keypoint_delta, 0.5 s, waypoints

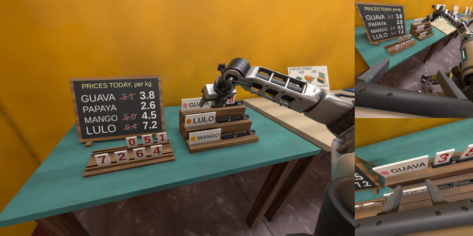R 136 224 537, -17 74 65, 97 0 25, 55. L -408 66 -32, 55 48 69, 79 -4 -61, 110. Head -33 29. Camera 421, 0 49 87, 100 0 0

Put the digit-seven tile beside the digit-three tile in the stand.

R322532408500502497500502496 L500500500
